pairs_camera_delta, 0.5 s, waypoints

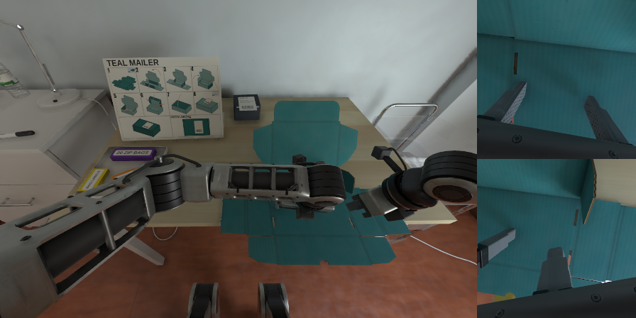R 295 120 434, -10 45 89, 94 -26 24, 0. L 160 134 482, 6 43 90, 99 8 -11, 84. Base. Head 0 48. Camera 1216, 0 -67 -74

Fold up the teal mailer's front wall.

R: position x=+22 y=+105 z=-51 rotation rx=+16.9 ry=-19.6 rz=-6.7 | L: position x=-14 y=+11 z=+20 rotation rx=-10.4 ry=-5.7 rz=-2.9 | base forward=+0 left=+0 turn_left=+0.0
